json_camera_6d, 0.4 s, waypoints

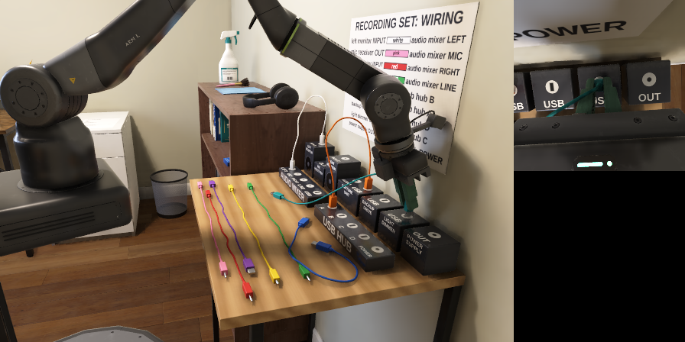R 308 61 719, 36 84 40, 25 33 -91, 11. Base. Camera 1153, 0 -94 -34
{"arm": {"position": [0.308, 0.061, 0.719], "rotation": [0.898, -0.432, 0.090, 0.251, 0.331, -0.910], "gripper": 0.011}, "base": [0.000, 0.000, 0.000]}

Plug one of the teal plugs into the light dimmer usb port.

{"arm": {"position": [0.307, 0.071, 0.723], "rotation": [0.899, -0.428, 0.093, 0.249, 0.325, -0.912], "gripper": 0.000}, "base": [0.000, 0.000, 0.000]}
